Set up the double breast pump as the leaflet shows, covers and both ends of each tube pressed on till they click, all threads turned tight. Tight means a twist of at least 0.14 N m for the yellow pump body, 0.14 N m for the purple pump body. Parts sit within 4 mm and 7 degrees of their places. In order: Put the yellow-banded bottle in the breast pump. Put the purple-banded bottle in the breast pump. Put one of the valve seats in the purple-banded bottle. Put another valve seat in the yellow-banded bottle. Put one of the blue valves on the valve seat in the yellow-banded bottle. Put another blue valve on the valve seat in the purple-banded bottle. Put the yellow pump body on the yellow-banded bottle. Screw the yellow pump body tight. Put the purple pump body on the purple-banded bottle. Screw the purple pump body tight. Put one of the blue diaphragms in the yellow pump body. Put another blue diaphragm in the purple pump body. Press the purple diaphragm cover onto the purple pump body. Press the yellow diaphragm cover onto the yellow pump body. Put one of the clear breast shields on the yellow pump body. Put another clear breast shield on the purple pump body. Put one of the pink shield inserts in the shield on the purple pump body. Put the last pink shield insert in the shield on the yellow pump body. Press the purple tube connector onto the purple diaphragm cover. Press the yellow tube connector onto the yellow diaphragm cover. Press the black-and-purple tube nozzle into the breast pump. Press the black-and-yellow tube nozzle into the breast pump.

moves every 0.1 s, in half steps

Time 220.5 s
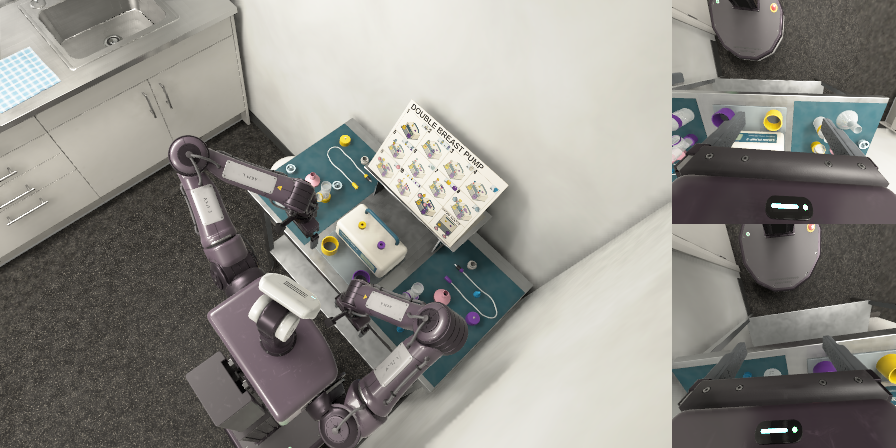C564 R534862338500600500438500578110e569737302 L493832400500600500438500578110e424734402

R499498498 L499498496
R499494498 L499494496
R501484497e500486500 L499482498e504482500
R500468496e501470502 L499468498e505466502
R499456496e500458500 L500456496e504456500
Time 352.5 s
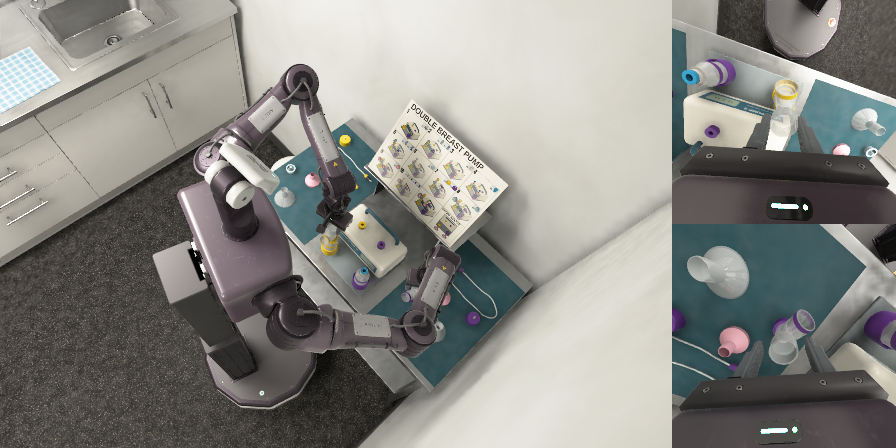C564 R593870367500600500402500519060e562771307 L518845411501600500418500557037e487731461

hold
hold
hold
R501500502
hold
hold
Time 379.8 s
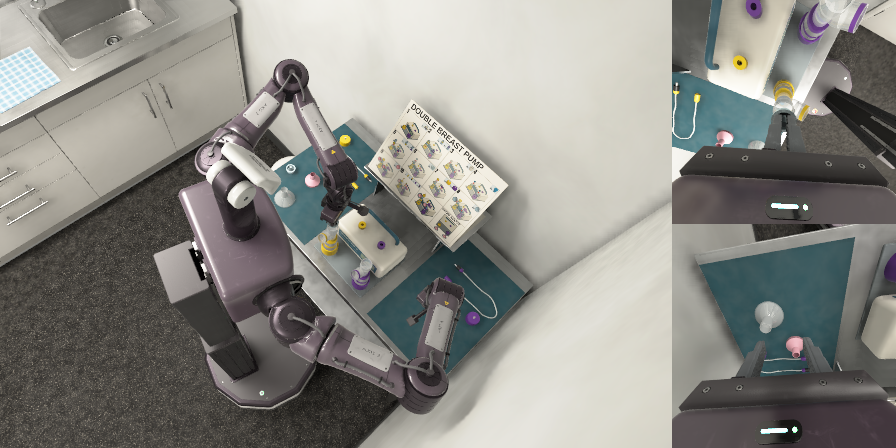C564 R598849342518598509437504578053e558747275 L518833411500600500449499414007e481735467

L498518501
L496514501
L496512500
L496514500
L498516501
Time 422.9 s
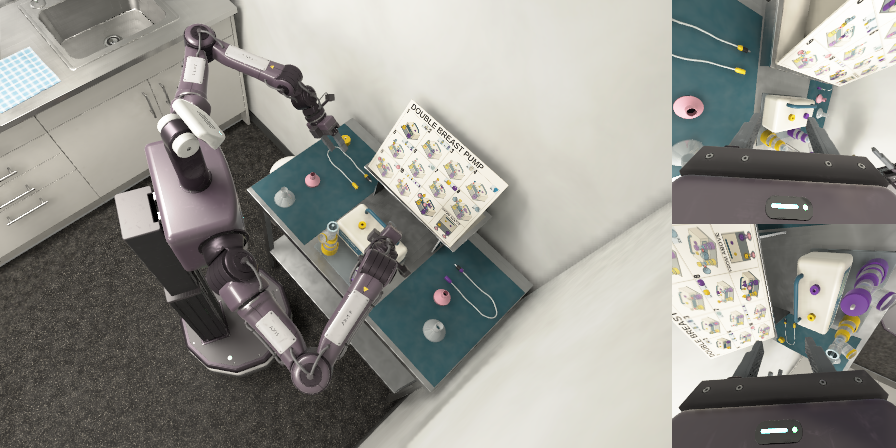C564 R555805386520572566440563450059e502778286 L525822472557573461552432449065e410756520

B500500419
B500500420
B500500422
B500500424
B500501427
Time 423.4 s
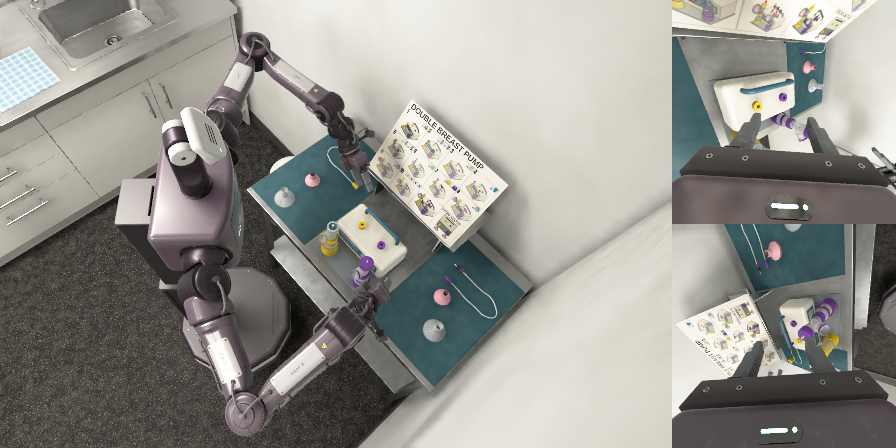C564 R548805344539572557428563470059e468778264 L546822435542573446534432435065e451756515

B500501432
B500500437
B500499442
B500500447
B500500453
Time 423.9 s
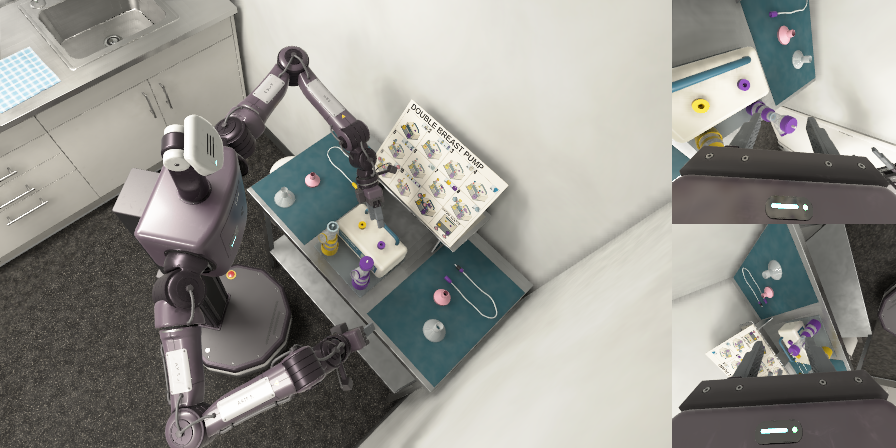C564 R535805315551572547423563487059e437778256 L553822404529573437519432429065e480756503

B500500460
B500500467
B500500475
B500500482
B500500490
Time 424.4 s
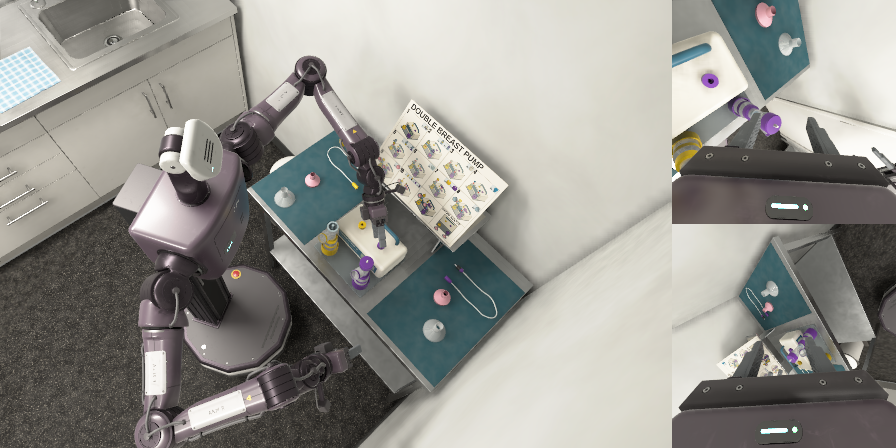C564 R527805303556572541422563495059e422778254 L554822389522573435511432428065e494756494

hold
hold
L495490530503500503500
L489484560508498503500
L485490583510496505500
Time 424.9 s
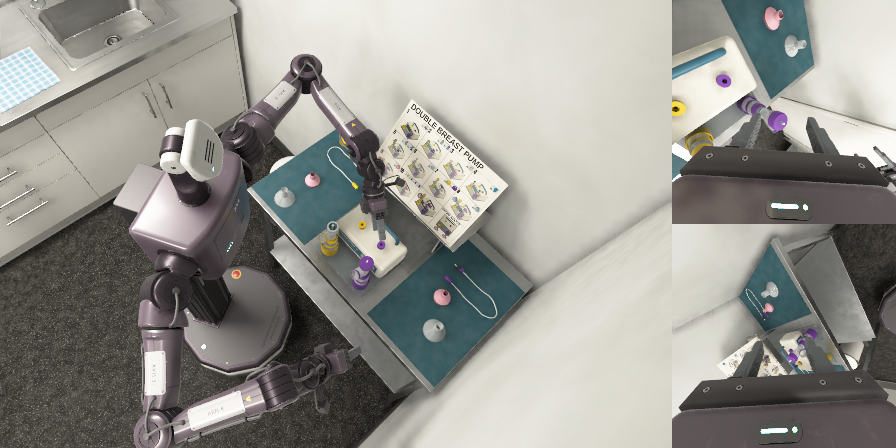C564 R527805302556572541422563495059e421778254 L554820395521575437512434426065e490757497

L482502597512498508500
L482510603514498508500
L485514605514496508500
L485516605514496508500
L484518603514498508500
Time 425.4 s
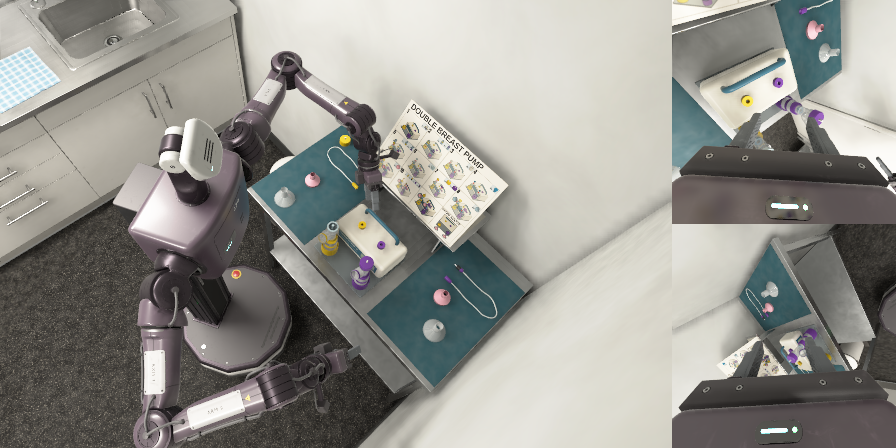C564 R527805303556572541422563495059e421778254 L549823426518584448520445419065e476762504

L482520603516498507500
L482524603516496507500
L483526601513496506500
L483528601513496506500e478518504
L483532601516496507500
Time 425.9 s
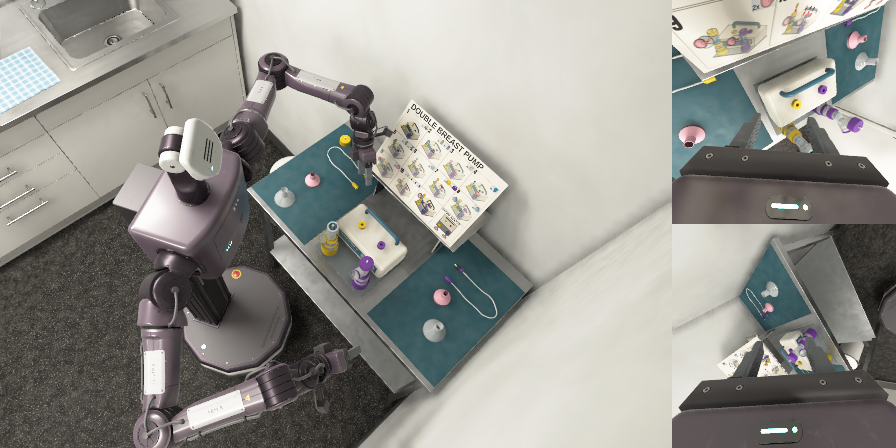C564 R527805303556572541422563495059e421778254 L545831455514590459526457413065e466767507

L485534598516496507500
L484538596514496508500e486490503
L484540596515498505500e489478504
L484542596515498505500
L485542594515496505500
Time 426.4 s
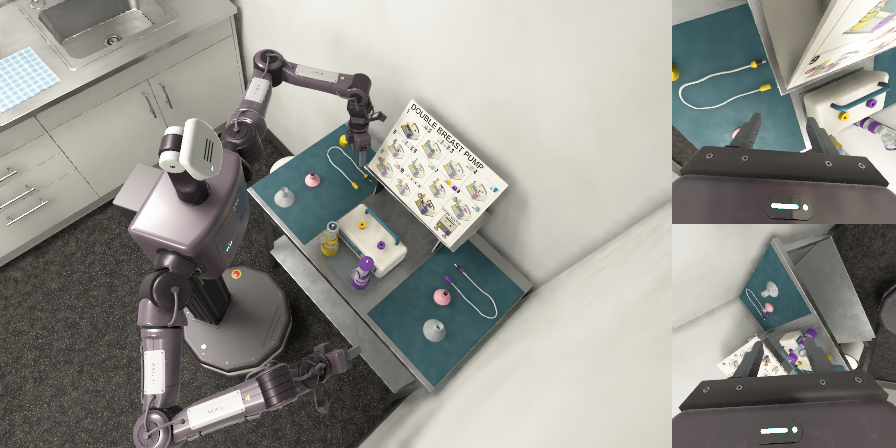C564 R527805303556572541422563495059e421778254 L541842482509596472531471409065e462765508

L486544591515496505500
L484548592515496505500
L484550590515496505500
L485550589515494505500
L485550589515494505500
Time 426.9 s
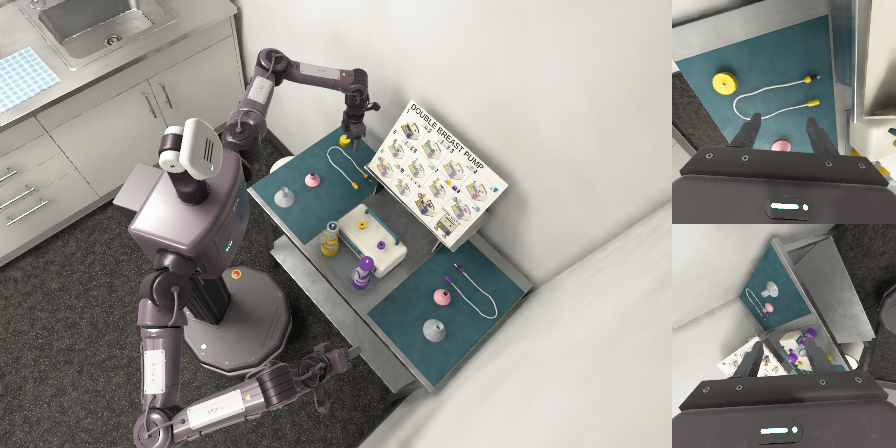C564 R527805303556572541422563495059e421778254 L537856508505599485536485408065e464764508

L485552588515496505500
L486552585514496503500
L485552583514496503500
L485550572512496504500
L489544556510498503500
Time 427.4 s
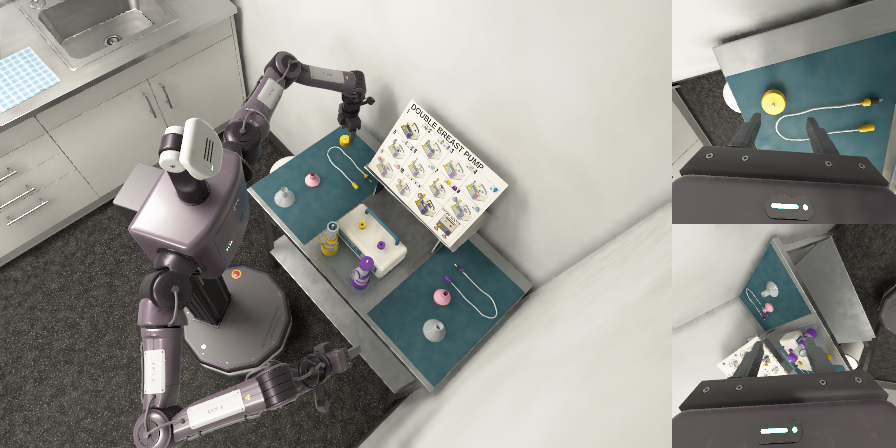C564 R527805303556572541422563495059e421778254 L533871530500600497540497408065e472765506

L493526533507498502500
L496510512
L496502501502500499500
hold
hold
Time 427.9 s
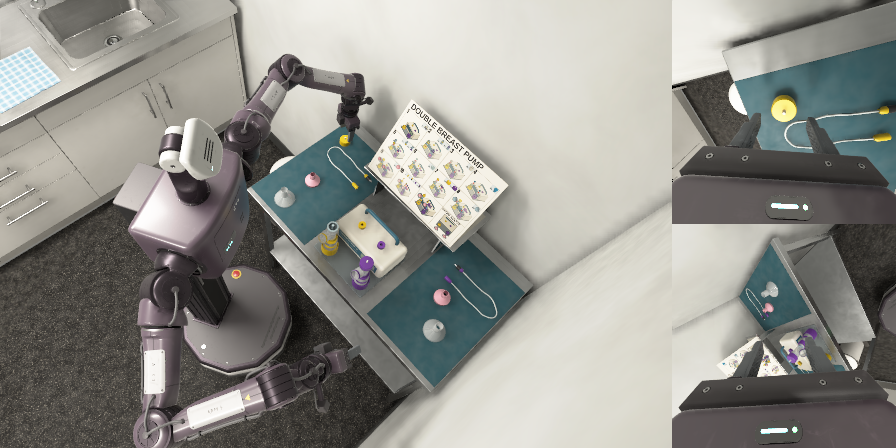C564 R527805303556572541422563495059e421778254 L533874533500600499540500408065e476765505

hold
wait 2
L499496496
L498496494
hold
hold
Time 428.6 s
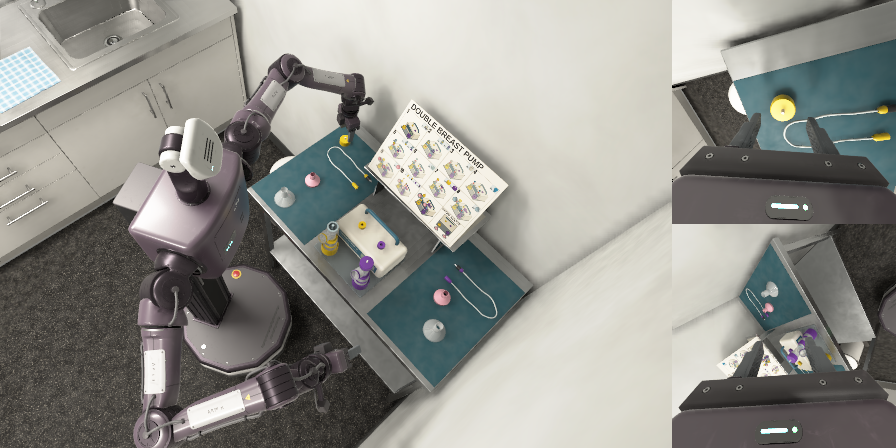C564 R527805303556572541422563495059e421778254 L533874533500600499540500408065e475765505

hold
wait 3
L497518499
L496540501502500499500
L496546501
L498542501
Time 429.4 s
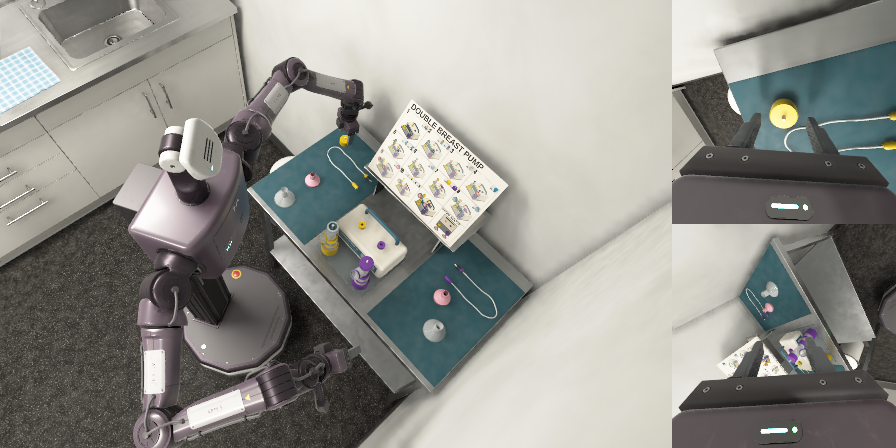C564 R527805303556572541422563495059e421778254 L533881533500600500540500408065e479767503

L498532501
L497524499
L495512498
hold
hold
